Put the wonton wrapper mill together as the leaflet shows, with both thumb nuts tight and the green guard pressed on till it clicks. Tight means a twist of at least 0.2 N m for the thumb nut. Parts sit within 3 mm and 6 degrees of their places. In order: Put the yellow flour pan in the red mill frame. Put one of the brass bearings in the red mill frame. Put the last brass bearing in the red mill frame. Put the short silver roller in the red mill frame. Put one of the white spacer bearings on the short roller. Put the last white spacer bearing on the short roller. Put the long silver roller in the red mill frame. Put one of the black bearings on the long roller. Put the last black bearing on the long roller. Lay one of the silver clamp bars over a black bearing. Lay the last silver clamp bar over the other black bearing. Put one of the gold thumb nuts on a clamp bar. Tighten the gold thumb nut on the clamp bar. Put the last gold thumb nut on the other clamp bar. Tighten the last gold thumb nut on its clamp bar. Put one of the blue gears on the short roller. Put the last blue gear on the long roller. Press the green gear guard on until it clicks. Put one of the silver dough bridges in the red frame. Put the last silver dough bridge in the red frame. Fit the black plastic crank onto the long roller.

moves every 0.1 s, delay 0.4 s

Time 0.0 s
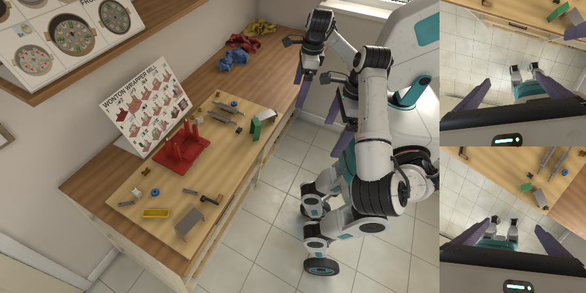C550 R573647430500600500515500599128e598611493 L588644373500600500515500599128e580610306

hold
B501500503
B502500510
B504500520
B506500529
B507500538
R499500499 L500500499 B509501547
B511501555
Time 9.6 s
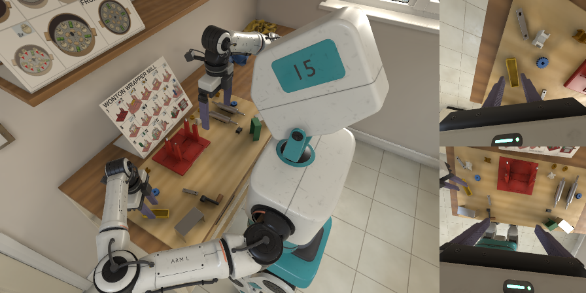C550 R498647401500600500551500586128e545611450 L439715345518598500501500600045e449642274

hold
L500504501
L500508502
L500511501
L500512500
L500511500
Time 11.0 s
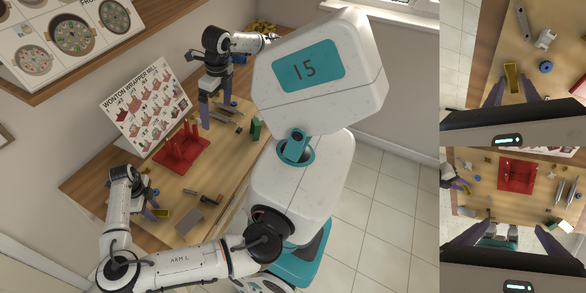C550 R498647401500600500551500586128e545612450 L439723346518598500501500600045e449645274

hold
hold
hold
hold
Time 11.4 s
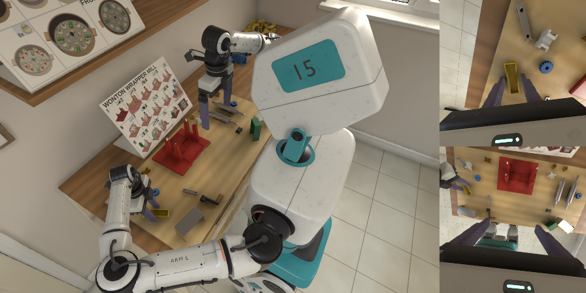C550 R498647401500600500551500586128e545612450 L439723346518598500500500600045e449645274

hold
R503498506e508496503 L500491500
R508497515e519492507 L501480502499499501500
R517499528e534491515 L503466511499495501500
R524502541e547492520 L505455522500491500500
R528505549e555493519 L508452534500487501500
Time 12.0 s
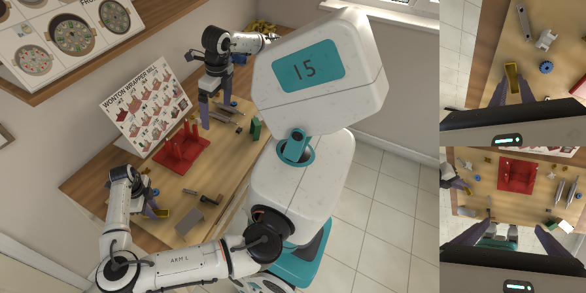C550 R498647401500600500551500586128e546611450 L439722346518598500500500600029e449645274

R529507552e558496515 L510454542499485501500
R529510553e552506514 L511458547499483501500
R529512552e546514514 L512463551500481501500
R529515552e541518512 L512467554501480501500
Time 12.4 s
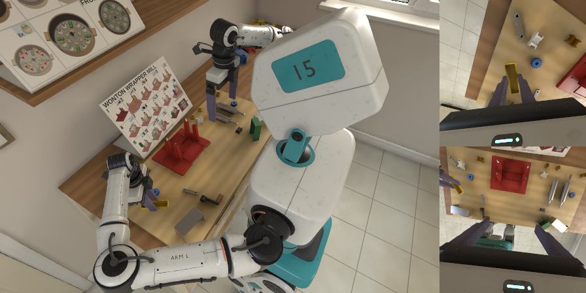C550 R506647415500600500551500586128e566607458 L441706353516599502490500600029e448637281

R528517549e536522511 L513469556501479501500
R524518542e528524509 L513474558501479501500
R519519533e521521506 L513480560501480501500
R511517521 L514488561502480500500
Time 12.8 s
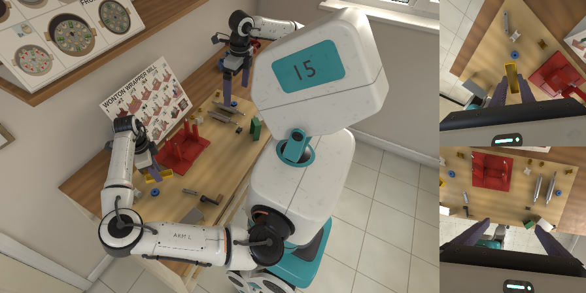C550 R519652439499600499551501586128e588613464 L446688374514599504463501593029e450628300

R506513511 L514496561502481500500
R502508505 L512513558502482500500
R501505502 L511530551502484501500
R500503500 L506542535502487501500
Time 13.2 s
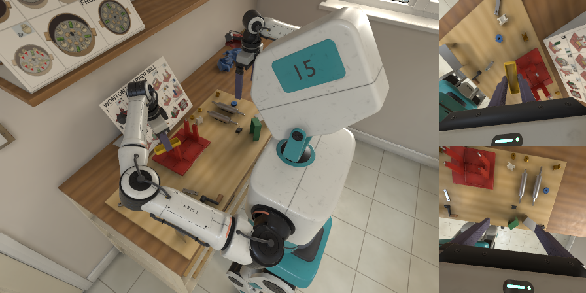C550 R529660456500600499551501586128e598622467 L452677400512599508436501577029e459622325

L502547518502491500500
L499544507501495500500
R499500500 L498538502
L500534500
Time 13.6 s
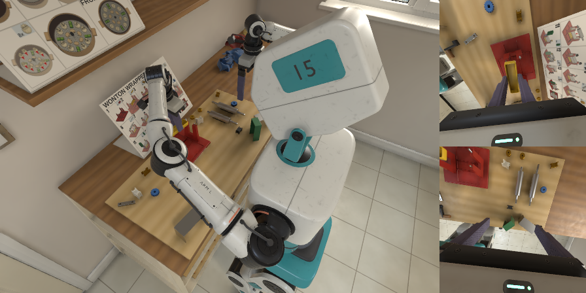C550 R530663458500600500551500586128e599624467 L458683422510599512420501559029e469627342

L499533499
L499528499
L500522500
L500514500
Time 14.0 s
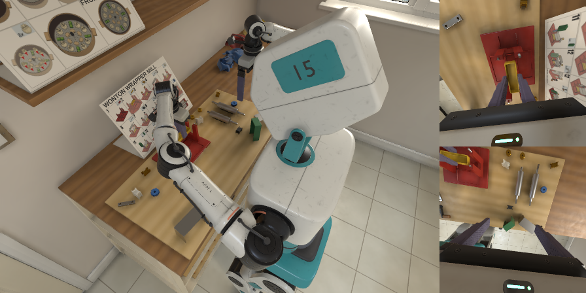C550 R530664458500600500551500586128e599624468 L458701427509599514414500552029e469636345

L500508500
L500505500
L500504500
hold
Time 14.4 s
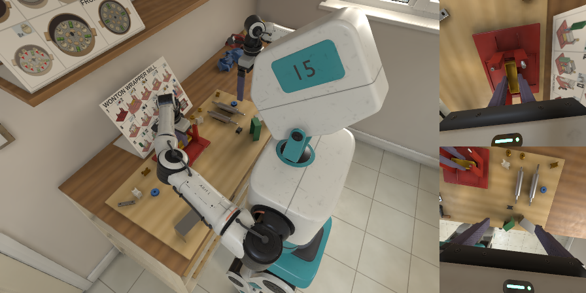C550 R530664458500600500551500586128e599624468 L458715427509599514414500552029e468643344

L500501500
hold
hold
hold
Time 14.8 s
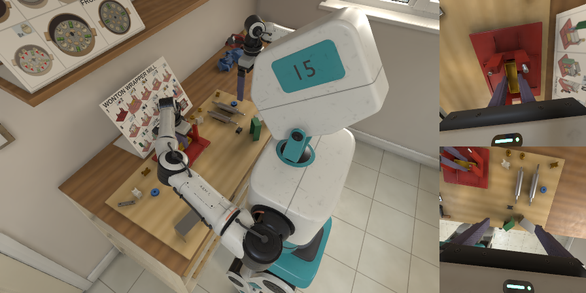C550 R530664458500600500551500586128e599624468 L458717427508599514414500552029e468644344

L501502500501500499500
L501504500501499499500
L500505500
L501505500
L501504500
L501505500
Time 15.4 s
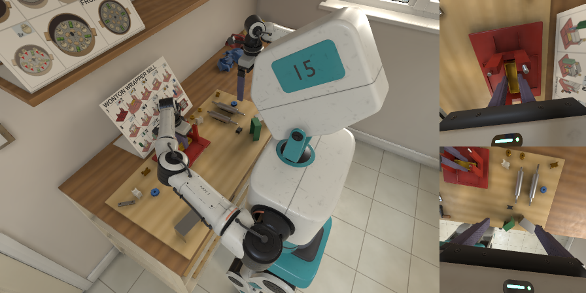C550 R530664458500600500551500586128e599624468 L458717427509598515414500552029e467645343

hold
hold
L500502500
L500498500
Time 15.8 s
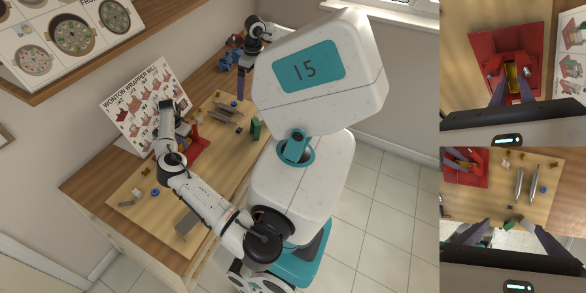C550 R530664458500600500551500586128e599624468 L458718427509598516414500551029e467645344

L501497500
L501496500
hold
L500498500
hold
R500500500
